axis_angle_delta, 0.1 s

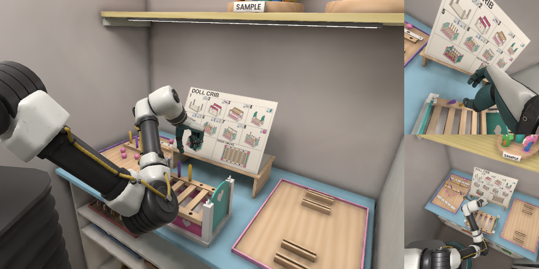R 444 -424 204, 2 1 -100, 75 -66 1, 36, tips 15 21 125, 24 72 125, 6 72 125, -10 40 66, -21 39 60. Base. Camera -344 -526 601, 92 6 -40, 8 -100 3

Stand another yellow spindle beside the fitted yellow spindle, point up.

position: 0.1 -0.1 0.0; rotation: 0.07 1.00 -0.04 0.1; gripper: 3.6; thumb: 0.0 -0.1 0.0; index: 0.0 0.0 0.0; middle: 0.0 0.0 0.0; ring: 0.0 0.0 0.0; little: 0.1 0.0 -0.1
base: 1.3 -0.4 4.2
